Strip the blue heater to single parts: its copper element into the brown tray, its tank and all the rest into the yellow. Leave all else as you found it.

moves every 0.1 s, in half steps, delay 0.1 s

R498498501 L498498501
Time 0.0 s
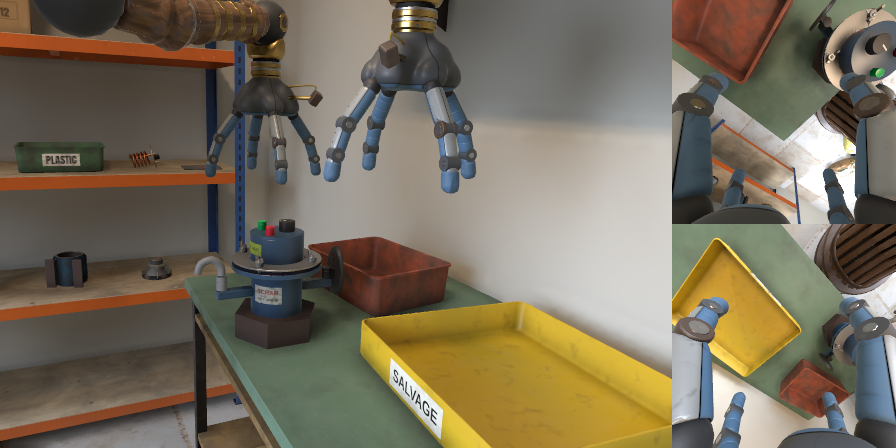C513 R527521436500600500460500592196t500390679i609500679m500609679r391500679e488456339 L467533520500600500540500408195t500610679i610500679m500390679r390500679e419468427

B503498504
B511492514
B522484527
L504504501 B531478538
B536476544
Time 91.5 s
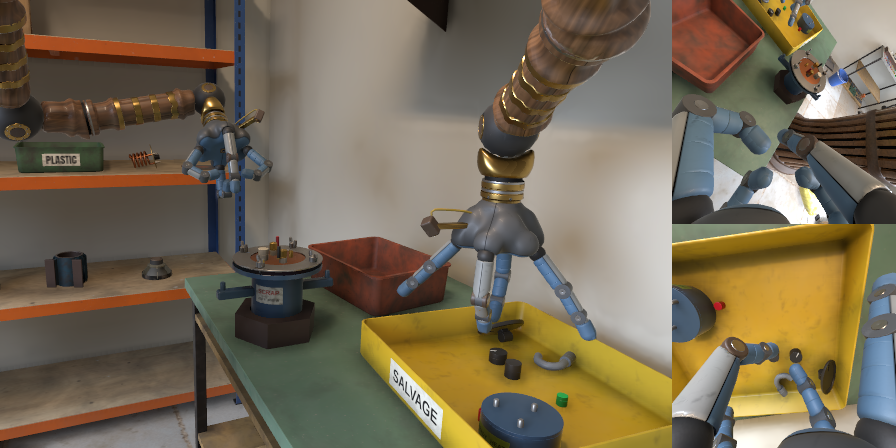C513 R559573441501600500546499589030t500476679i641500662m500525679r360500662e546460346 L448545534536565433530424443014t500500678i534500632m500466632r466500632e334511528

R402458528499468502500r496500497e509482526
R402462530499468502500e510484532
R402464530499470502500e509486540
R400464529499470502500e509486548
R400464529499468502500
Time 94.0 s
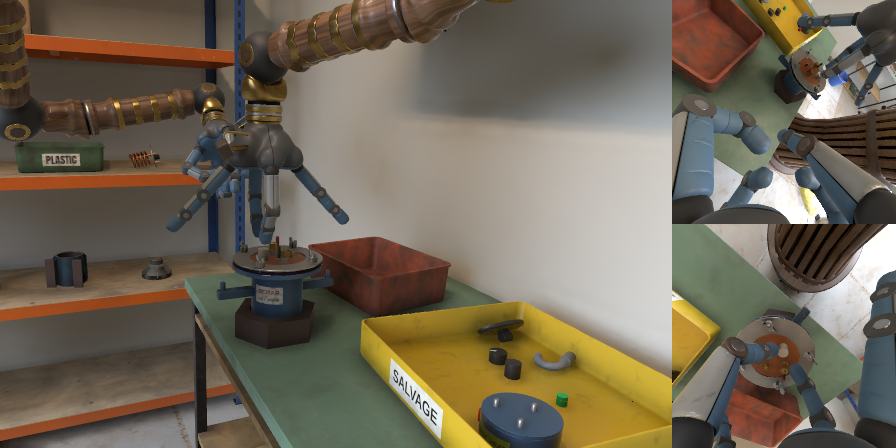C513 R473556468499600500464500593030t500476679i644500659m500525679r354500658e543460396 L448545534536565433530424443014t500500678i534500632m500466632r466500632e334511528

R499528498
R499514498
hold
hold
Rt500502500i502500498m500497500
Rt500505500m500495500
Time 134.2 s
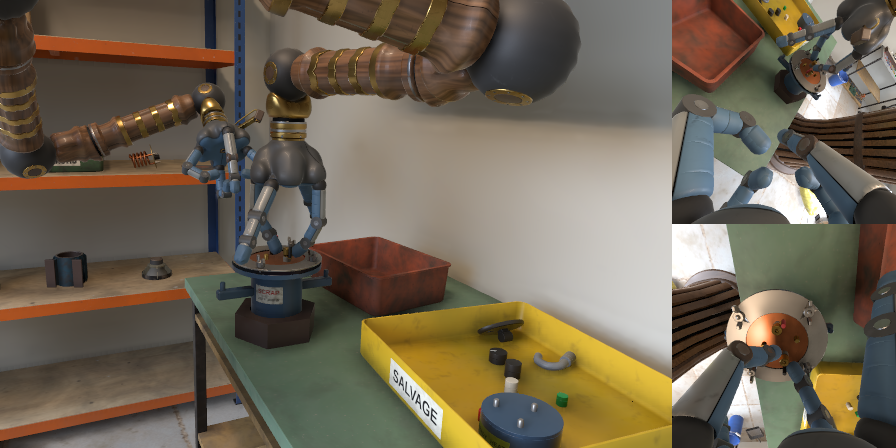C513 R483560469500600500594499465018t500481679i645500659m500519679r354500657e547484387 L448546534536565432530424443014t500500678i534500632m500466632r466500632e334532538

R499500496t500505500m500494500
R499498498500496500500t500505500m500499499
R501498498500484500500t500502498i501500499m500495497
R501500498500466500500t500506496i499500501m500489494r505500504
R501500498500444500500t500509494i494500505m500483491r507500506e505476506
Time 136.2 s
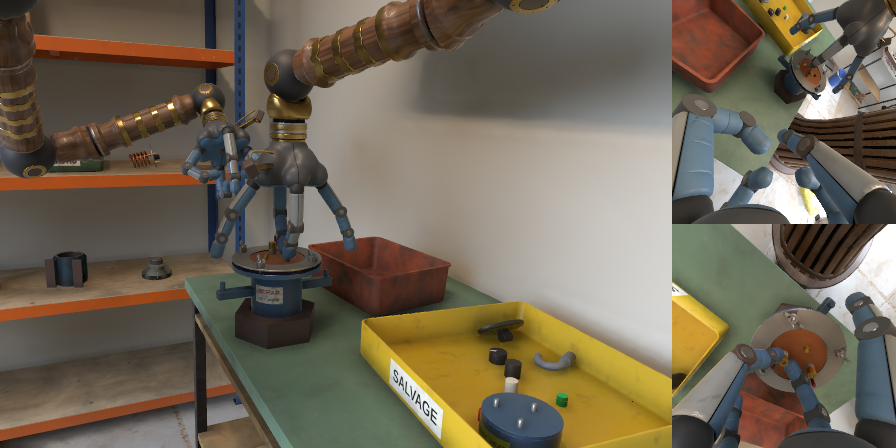C513 R483560468500600500452500588008t500486678i617500677m500514679r384500677e549459394 L448546534536565432530424443014t500500678i534500632m500466632r466500632e333532538

R499498498500416500500
R499498498500416500500e497480510
R499498496500418500500
R501498498500418500500e497474510
R501498498502416501500
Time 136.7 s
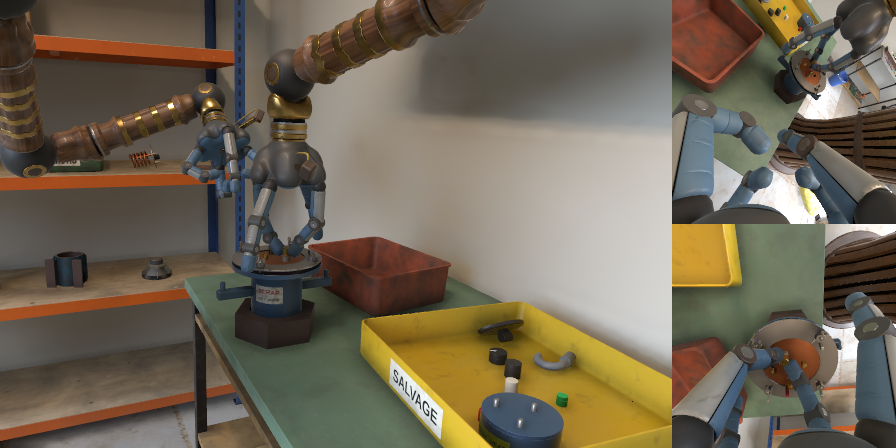C513 R483560468500600500404500526008t500486678i617500677m500514679r384500677e549453396 L448546534536565432530424443014t500500678i534500632m500466632r466500632e334532538

R499498498502416501500
R499498496500416500500e495482511
R501498496501416498500
R501498498500416500500e495478511
R499498498500416500500
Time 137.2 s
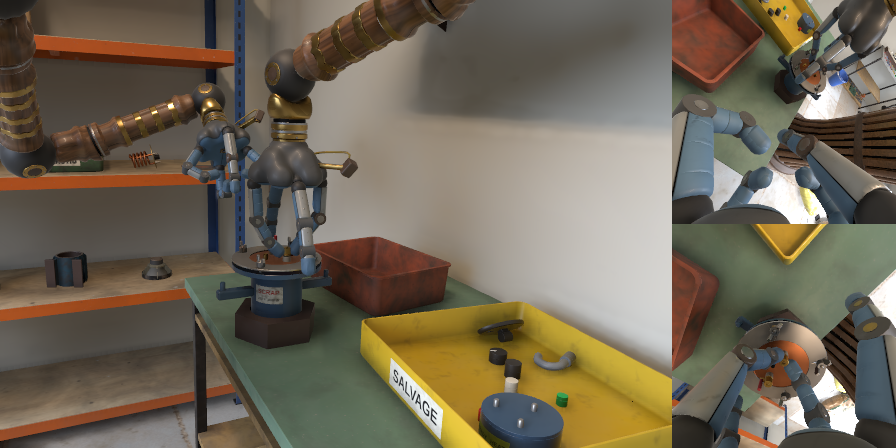C513 R483560468500600500414500448008t500486678i617500677m500514679r384500677e548447398 L448546534536565432530424443014t500500678i534500632m500466632r466500632e334532538

R499498498502418501500e496484505
R499498496502418501500
R501498496500416500500e496484507
R499500498500416500500
R499498498500416500500e495484509
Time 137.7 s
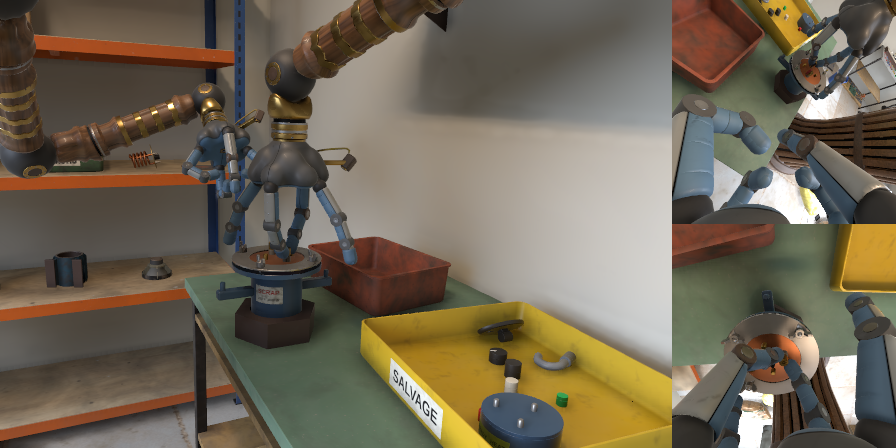C513 R483560468500600500477500403008t500486678i617500677m500513679r384500677e547443400 L448545534536565433530424443014t500500678i534500632m500466632r466500632e334532538

R501498496502416501500
R501500498502416501500e496484505
R499498498500422500500
R499494498501452498500
R499490498
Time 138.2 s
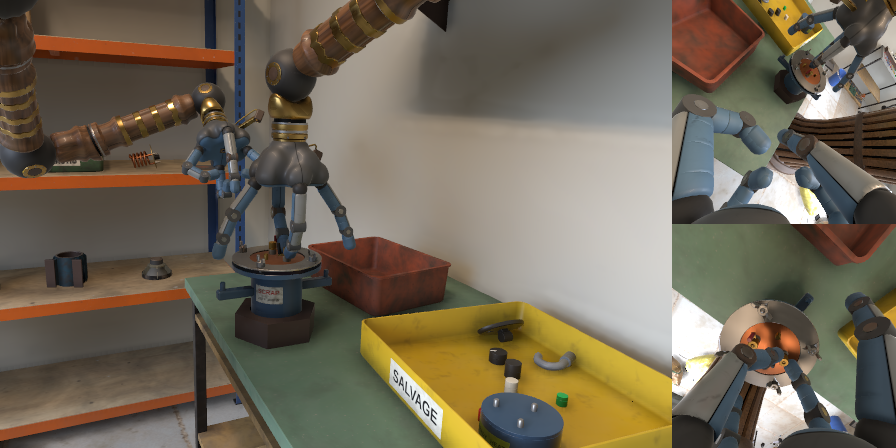C513 R483560468500600500550500413008t500486678i617500677m501513679r384500677e545439402 L448546534536565432530424443014t500500678i534500632m500466632r466500632e334532538

R501486496
R501484496i499500500m498486491
R499482498
R499484498
hold
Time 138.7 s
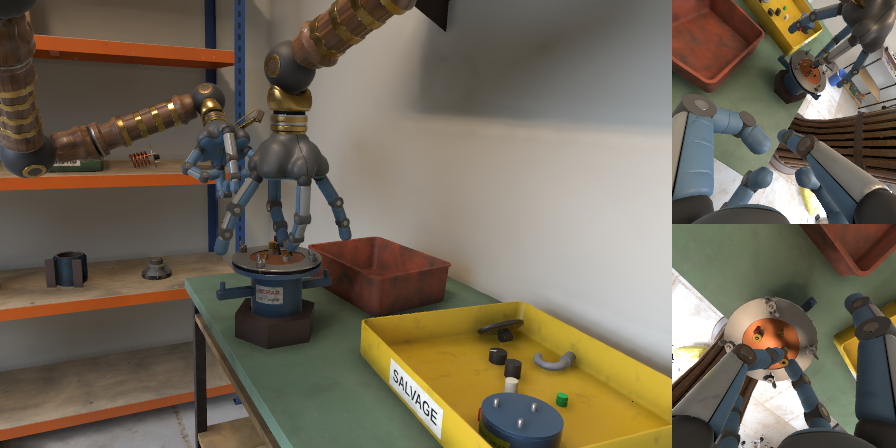C513 R483556468500600501552500415008t500486678i616500677m500513679r384500677e545436400 L448546534536565432530424443014t500500678i534500632m500466632r466500632e334532538

hold
hold
R508480494499504502500
R520464487499510502500e502470471
R546468476500532500500
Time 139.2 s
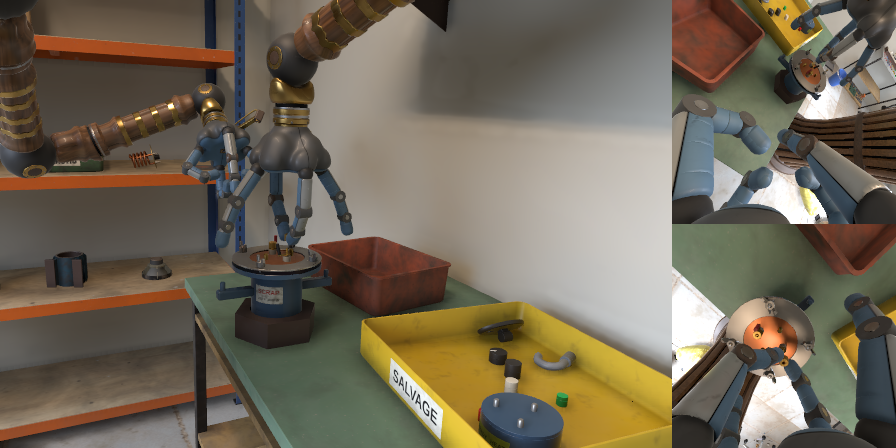C513 R486552468499600500549500413008t500486678i616500677m500513678r384500677e546432397 L448546535536565432530424443014t500500678i534500632m500466632r466500632e334532538

R566484465498554499500
R573496463500570500500e514494431
R568504467500580500500e510498443
R560508472500582500500e508504450
R556510472498582499500e509506453
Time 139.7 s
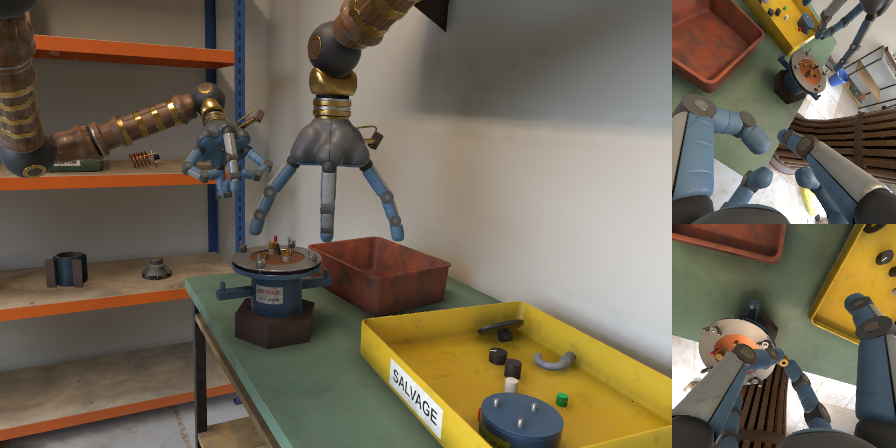C513 R503551459499600500485500401008t500486678i616500677m500513678r384500677e549430379 L448546534536565433530424443014t500500678i534500632m500466632r466500632e334532538

R556512470498582499500e506506456
R558512471501582498500e505506456
R559514469501580498500e504508457
R559514469499580498500e505512460
R558514471499582498500e505514462
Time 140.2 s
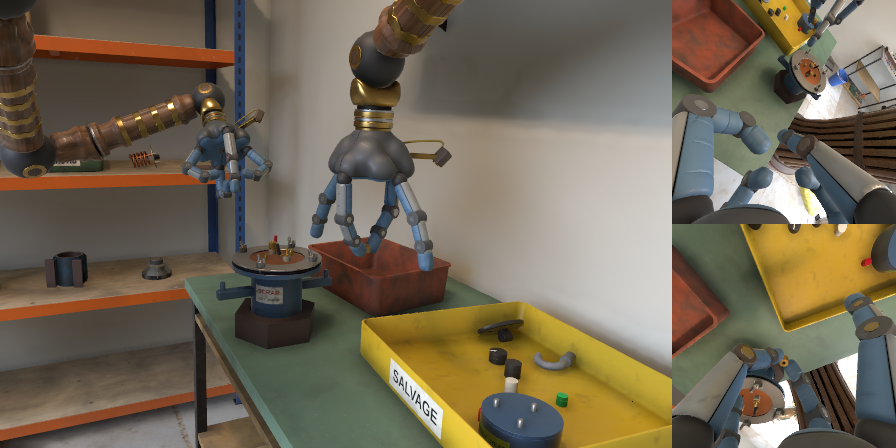C513 R520554452500600500419499441008t500486678i616500677m500513678r384500677e550432367 L448545534536565433530424443014t500500678i534500632m500466632r466500632e333532538

R556514472500582500500e502512465
R556516472500582500500e501508467
R556516470501582498500e501514469
R558516471501582498500e501516469
R556516470501580498500e500514473
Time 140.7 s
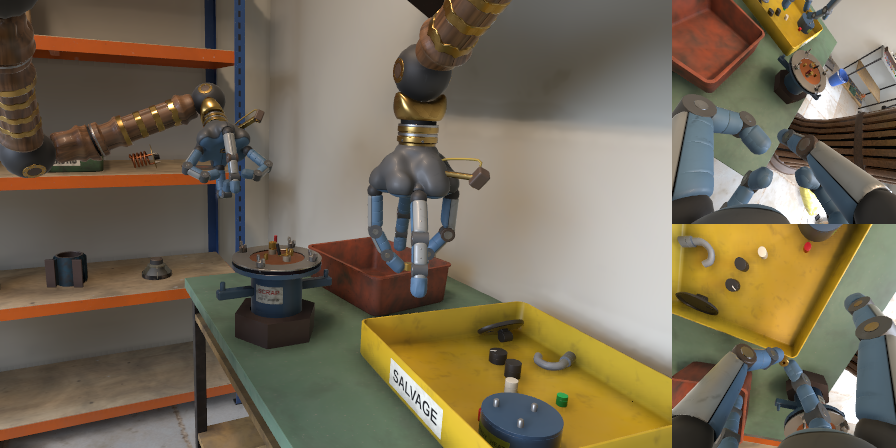C513 R535559445499600500401499516008t500486678i616500677m500513678r384500677e550435356 L448546534536565433530424443014t500500678i534500632m500466632r466500632e333532538

R558516471501580498500e499512475
R558516473500582500500e500512473
R556516472500582500500e500516477
R556518472498582499500e501518482
R556518472499582498500e501518484
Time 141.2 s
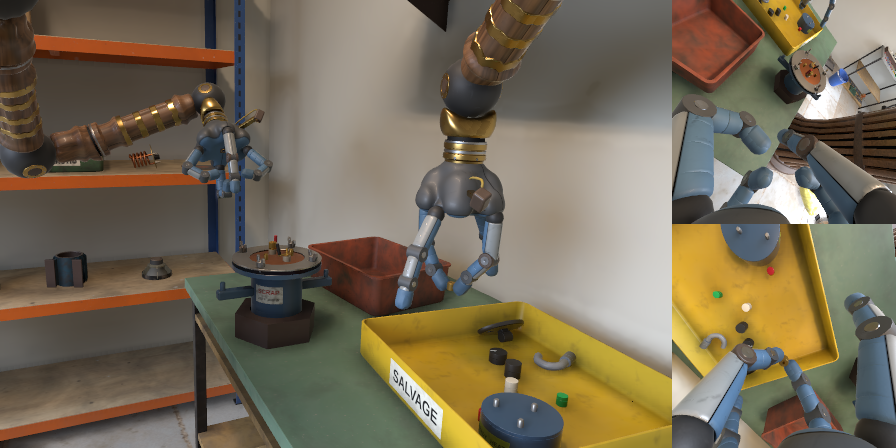C513 R551564437499600500441500581008t500486678i616500677m500513678r384500677e550438349 L448545534536565433530424443014t500500678i534500632m500466632r466500632e333532538

R554520472501582498500e501520484
R554522472501582498500e501520484
R556524472501580498500e501524488 L499498498
R553526474500580500500e502522494
R553526474500582500500e502524499
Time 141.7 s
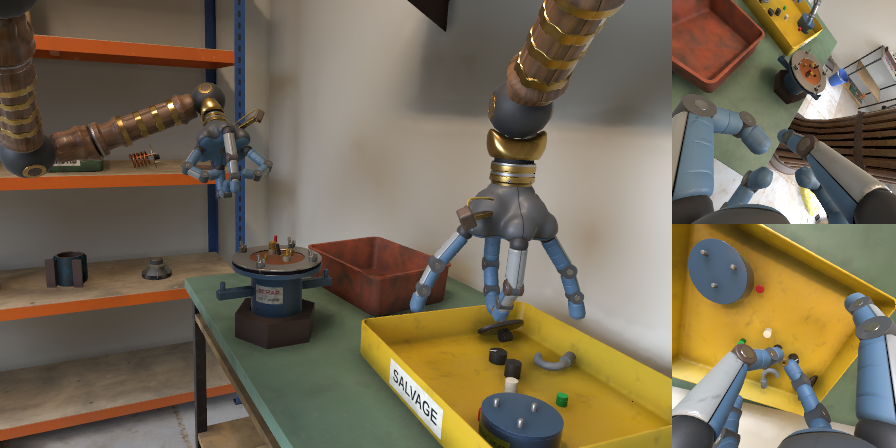C513 R567571430499600500516500599008t500486678i616500677m500513678r384500677e550443344 L448545534536565433530424443014t500500678i534500632m500466632r466500632e333532538

R555532474501582498500e503532497
R556540472501578498500t500510494m499487492e503536497
R551554473501562498500e505544506
R542562477501542498500e504550507
R523560486501522498500e504550509
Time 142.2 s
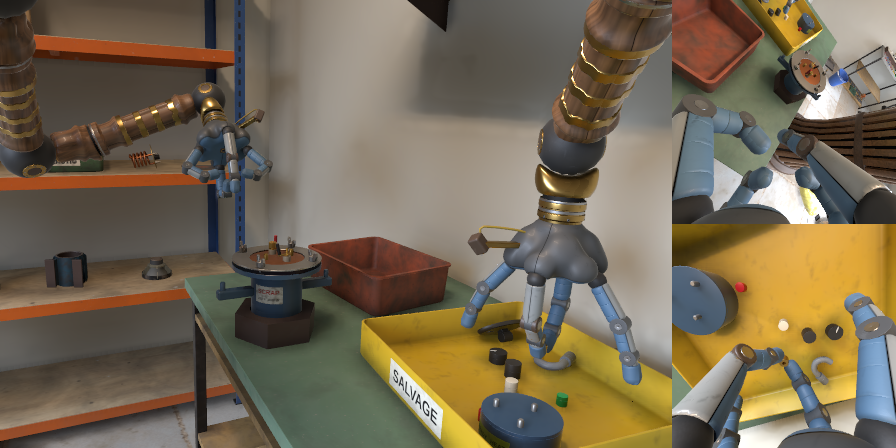C513 R581584423499600500571501570008t500487678i616500677m500514678r384500677e551453344 L448545534536565433530424443014t500500678i534500632m500466632r466500632e333532538

R508554494e502542513
R501544498
R498536499
R498518501
R498504499
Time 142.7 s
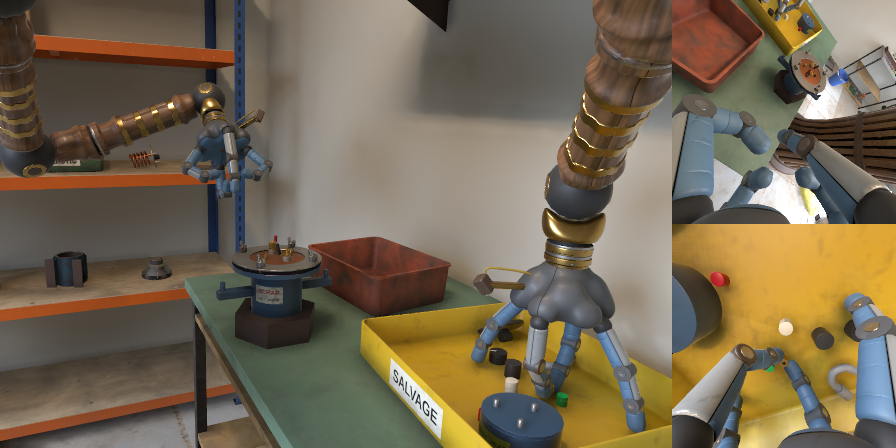C513 R582595423500600500573500568008t500487678i616500677m500514678r384500677e551461346 L448545534536565433530424443014t500500678i534500632m500466632r466500632e333532538

hold
hold
Rt500505498m500493497
Rt500499500m500499500
Rm500501500
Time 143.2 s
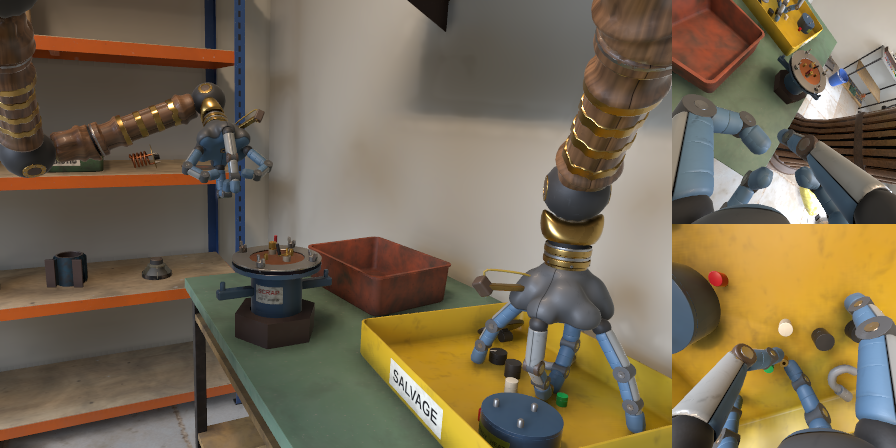C513 R582595423500600500573500568009t500486678i616500677m500514679r384500677e551461345 L448545534536565433530424443014t500500678i534500632m500466632r466500632e333532538

Rt500498500m500502500
Rt500498499m500503499
R498496499t500497500m500503500
R498476499t500496500m500505500
R500452500500502500500i510500495r490500495
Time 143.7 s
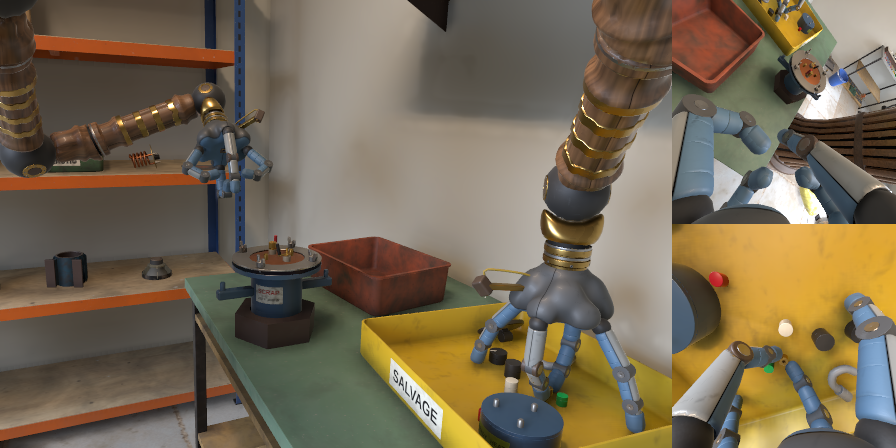C513 R582593423500600500573500568017t500482678i616500677m500518678r384500677e551460345 L448545534536565433530424443014t500500678i534500632m500466632r466500632e333532538

R500430500i520500489r481500490e499456496 Le503498505
R497420497t500499501i520500488r477500486e498448493
R499428498i518500488m500501501e497456495
R498446499499500502500i513500491r490500492
R498472499i509500493r492500493
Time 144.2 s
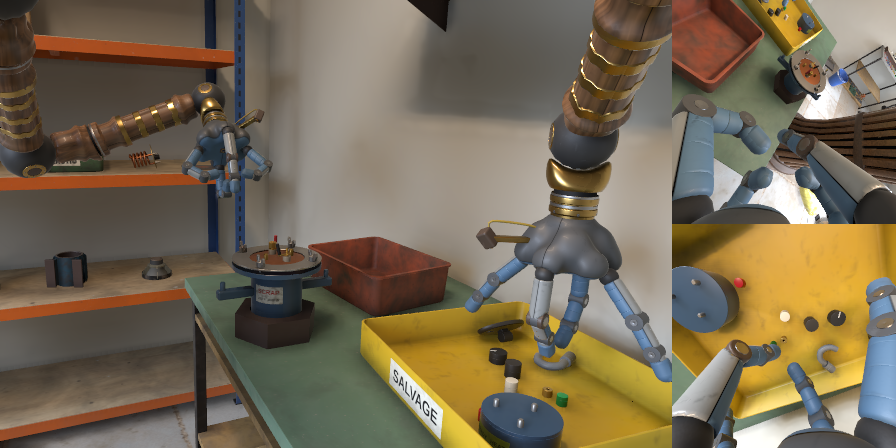C513 R582575423500600500574500567022t500480679i641500662m500521679r361500663e550447342 L448545534536565433530424443014t500500678i534500632m500466632r466500632e333532538

hold
Ri501500499r496500496
R500498500i504500497
hold
Ri502500498
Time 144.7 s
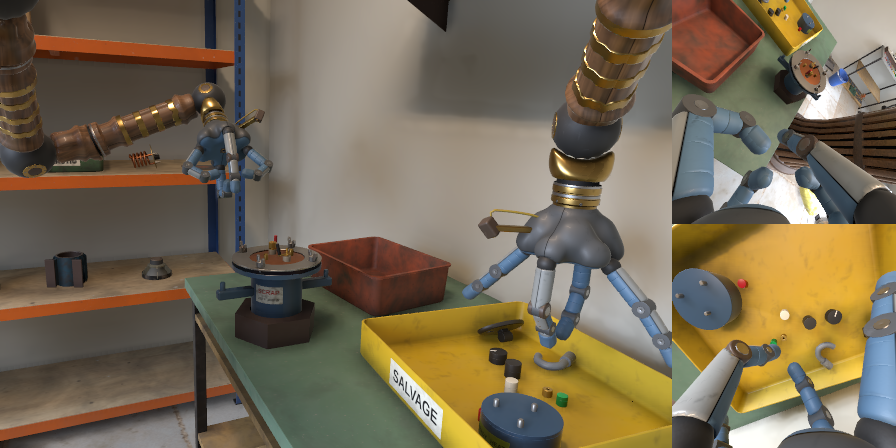C513 R583574423499600500574501567022t500480679i645500658m500521679r355500658e550447342 L448545534536565433530424443014t500500678i534500632m500466632r466500632e333532538

Ri501500499
R496498499
hold
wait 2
Rt500495502m500504502
Rt500474507m500526507
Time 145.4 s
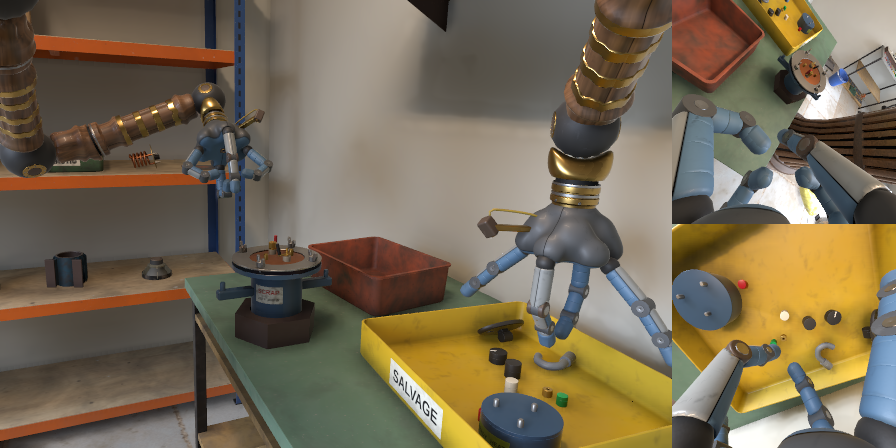C513 R582574423500600500574501567023t500479679i646500657m500522679r355500657e550447342 L448545534536565433530424443014t500500678i534500632m500466632r466500632e333532538

Rt500444507m500557507
Rt500426500m500575500
Rt500438493m500566493
Rt500463492
Rt500484495
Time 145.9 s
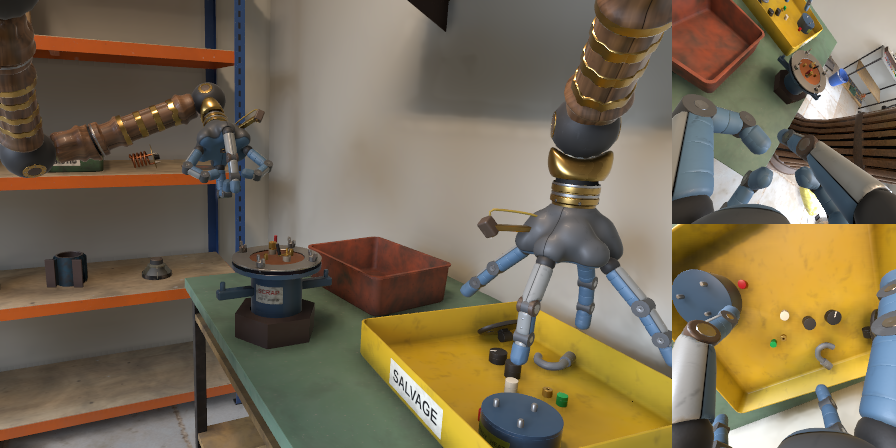C513 R582574423499600500574501567190t500395680i646500657m500604681r355500657e550447342 L448545534536565433530424443014t500500678i534500632m500466632r466500632e333532538

hold
hold
Rt500501500
Rt500501500
R493496502t500510500m500495500
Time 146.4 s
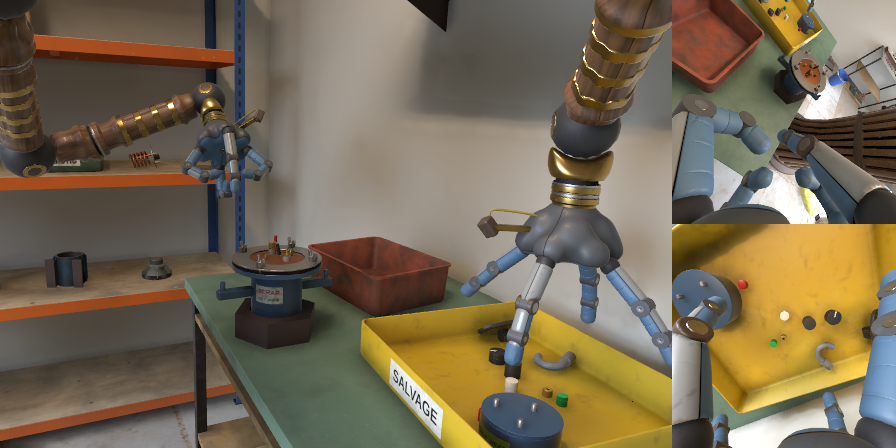C513 R582574423499600500574501567196t500390679i646500657m500609679r355500657e550447342 L448545534536565433530424443014t500500678i534500632m500466632r466500632e333532538

R479492507500498500500t500513500m500489500
R465486515500496500500m500488500
R450482521500492500500t500508500m500489500e501480517
R438478526500488500500t500505500m500489500
R431476530500484500500t500505500m500489500
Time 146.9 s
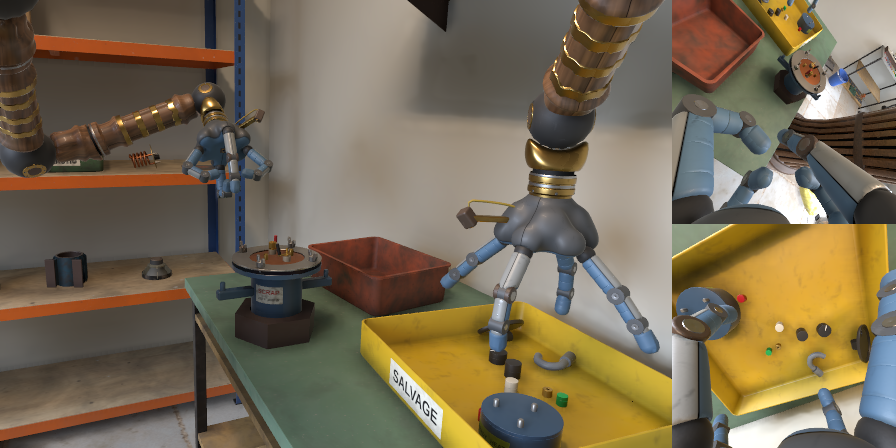C513 R572571428500600500570500572168t500406679i646500657m500593679r354500657e550442344 L448545534536565433530424443014t500500678i534500632m500466632r466500632e333532538

R427474531500482500500t500505500m500489500
R424474532500478500500t500507500m500489500e502480530
R424474532500476500500t500507500m500489500e502480530
R424474534499476502500t500508500m500489500e502482530
R424474534499476502500t500508500m500489500e502486536
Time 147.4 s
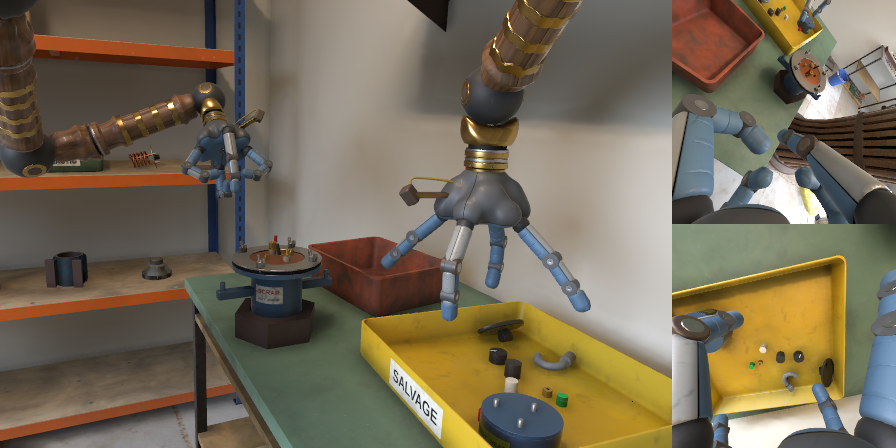C513 R552564437500600500553500584142t500416679i646500657m500577679r354500657e550436350 L448545534536565432530424443014t500500678i534500632m500466632r466500632e333532538

R424474532499476502500t500508500m500488500e502486538
R424474532500476500500t500508500m500488500e502486538
R422474532500476500500t500508500m500488500e500488542
R422474532499478502500t500508500m500488500e500488544
R424474532501478502500t500510500m500488500e499492546
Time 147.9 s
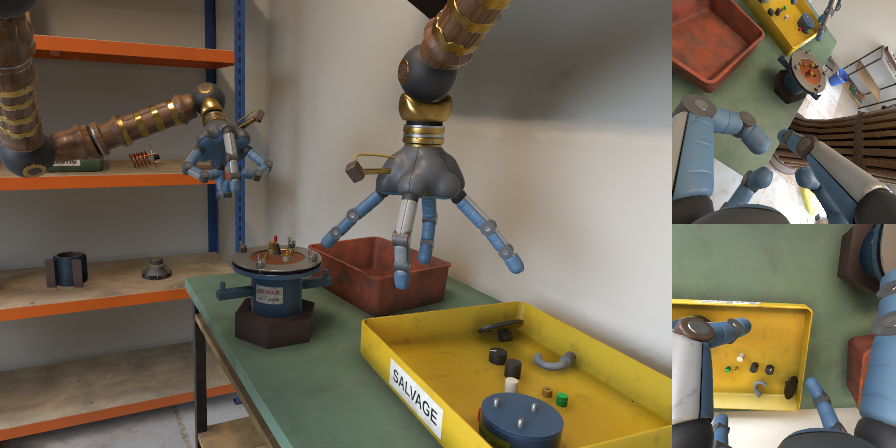C513 R531557447501600499533500594112t500429679i646500657m500560679r354500657e550431361 L448545534536565432530424443014t500500678i534500632m500466632r466500632e333532538

R424474534501476502500t500511500m500487500e499492548
R424476532500476500500t500512500m500487496e497492553
R424476532500476500500t500512500m500487491e496494557
R422476534499476502500t500512500m500489488e496496557
R422480532499476502500t500513498m500488487e492496562
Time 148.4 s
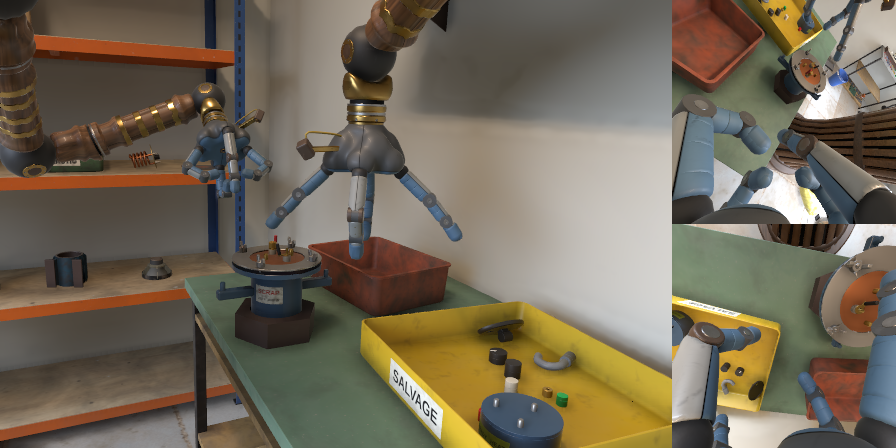C513 R510550457501600500511500599074t500447679i646500657m500540671r354500657e549428375 L448545534536565432530424443014t500500678i534500632m500466632r466500632e333532538

R422482532500476500500t500513493m500488492
R424484532502480501500t500512489m500489496
R427492531501484502500t500510488m500490499
R434498527499486502500t500512490m500494499e488510563
R444504521500490500500t500510494m500494499e487508559
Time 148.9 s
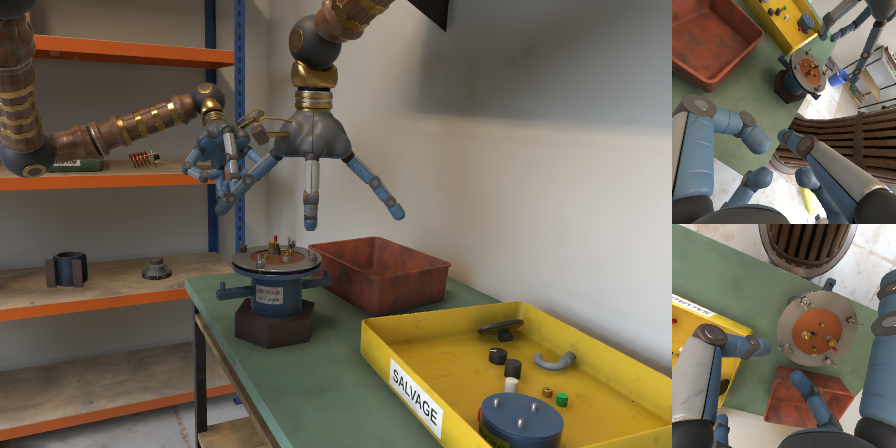C513 R490548466500600500493500600040t500466665i646500657m500524663r354500657e546428393 L448545534536565433530424443014t500500678i534500632m500466632r466500632e333532538

R458510515500494500500t500508498m500495500e491514545
R473516509t500505499m500495500e496520530
R487516502t500504500m500497500e500518515
R496508499t500504500e500510506
R499500498t500505500
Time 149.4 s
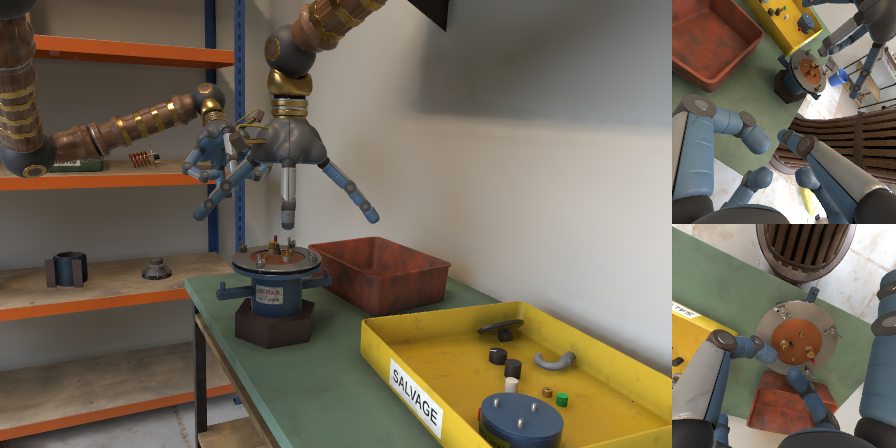C513 R483551469500600499490501600024t500476663i646500657m500519663r354500657e544431400 L448545534536565433530424443014t500500678i534500632m500466632r466500632e333532538

Rt500505500
Rt500501499i499500501m500498499r500500501
Rt500502498i496500504m500495497r502500502
Rt500502500i500501500m499500500r500501500
R501500496t500502501i501500499m500502501
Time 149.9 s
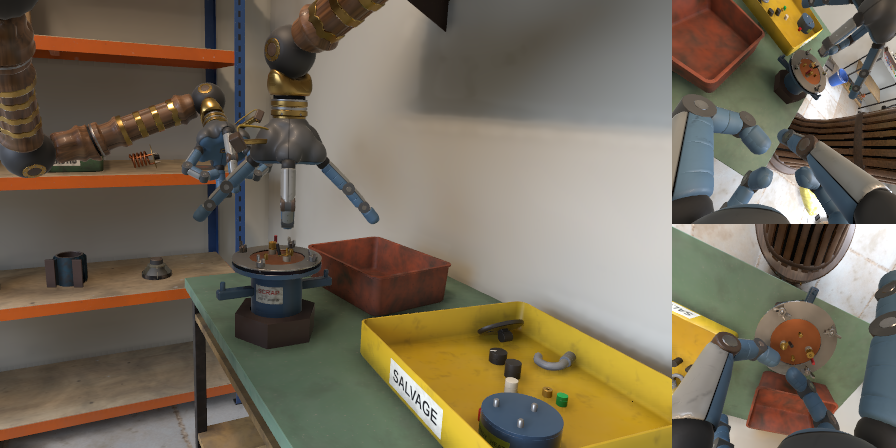C513 R483551469500600499490501600016t500480662i644500659m500516661r356500659e544431400 L448545534536565432530424443014t500500678i534500632m500466632r466500632e333532538

Rr498500499
hold
hold
R499516496502492501500
R500534494502484501500
R499546496502486501500
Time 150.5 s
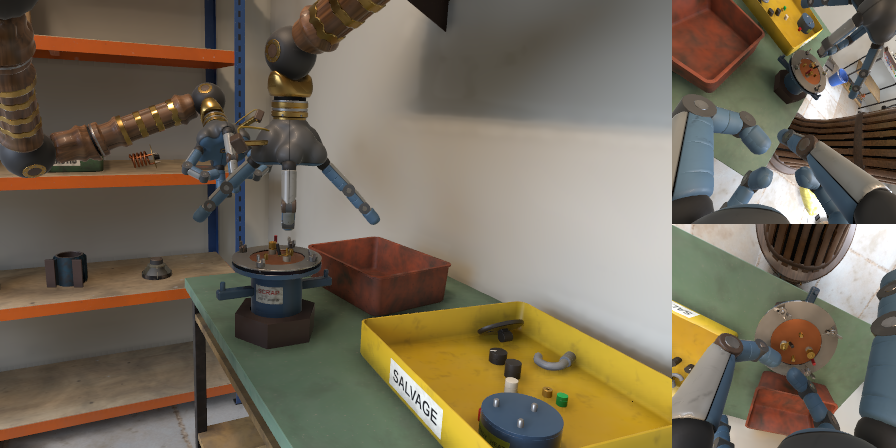C513 R483554469500600500486500599019t500481663i646500657m500519663r354500657e545434401 L448545534536565433530424443014t500500678i534500632m500466632r466500632e333532538

R499548498500490500500e502532515
R499540498500494500500
R499526498
R499512496
hold
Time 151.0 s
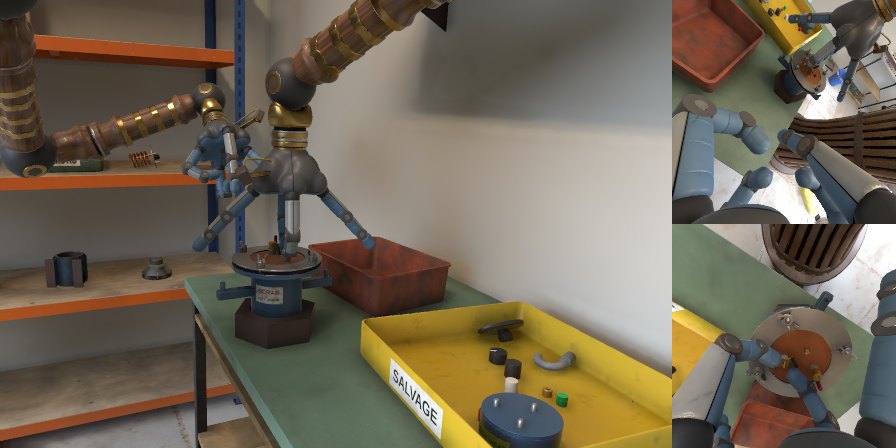C513 R483564469500600500479500598019t500481663i646500657m500519663r354500657e545441403 L448545534536565432530424443014t500500678i534500632m500466632r466500632e333532538

hold
hold
Rt500503500m500497500
Rt500505500m500495500
Rt500505500
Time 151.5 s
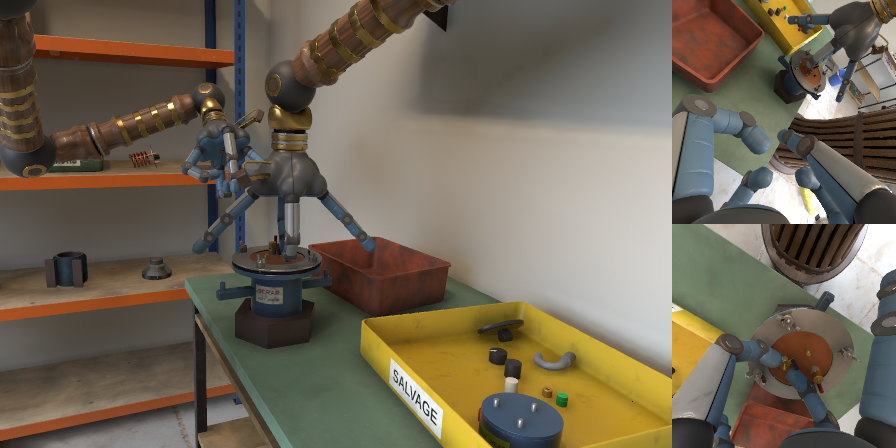C513 R483564468500600500479500598014t500484663i646500657m500517663r354500657e545441403 L448545534536565432530424443014t500500678i534500632m500466632r466500632e333532538

Rt500505500m500495500
Rt500505500m500495500
Rt500505500m500495500
Rt500501498i499500501m500497497r501500501
Rt500503496i494500505m500494494r505500504
